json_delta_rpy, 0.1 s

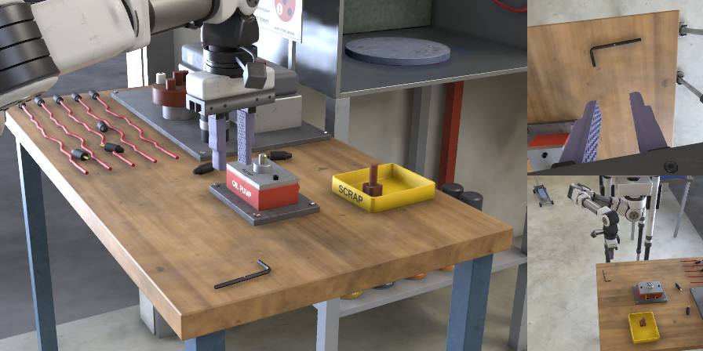R 556 -169 167, 1 -1 -100, -99 -13 -1, 30. Base. Camera 111 -1075 528, 45 82 -36, 88 -48 1

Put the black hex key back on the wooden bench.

{}
